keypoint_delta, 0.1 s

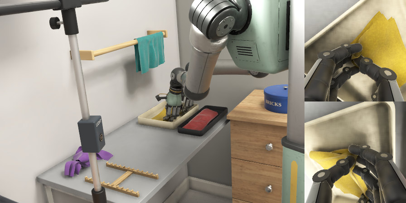R 104 599 1685, -27 95 16, 68 31 -66, 0, tips 0 -9 144, 23 -2 144, 0 9 147, -23 -1 146. L 28 601 1579, -26 95 17, -27 -24 93, 0, tips 0 6 143, 23 2 143, 0 -12 147, -23 5 143. Base. Camera 1393, -3 31 95, 100 9 0

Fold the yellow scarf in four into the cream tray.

R501503499487493513514506486t500487500i500519503m500511499r500519500 L502503499494494519505505480t500516501i500481503m500491499r500477503 B500500500
